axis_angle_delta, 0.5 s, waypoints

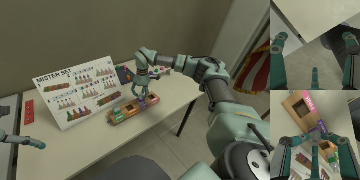R 533 -353 107, 0 0 -100, -54 84 0, 33, tips 0 -24 146, 22 13 146, -21 12 146. L 399 199 210, 0 0 -100, 0 -100 0, 142, tips 0 82 147, 71 -41 147, -71 -41 147. Base. Camera 99 -45 582, 66 -40 -64, -52 -86 0

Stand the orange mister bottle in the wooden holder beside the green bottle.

right position: 0.0 0.0 3.0; gripper: 3.5; thumb: 0.0 -0.2 0.0; index: 0.1 0.1 0.0; middle: -0.1 0.1 0.0
left position: 0.0 0.0 0.0
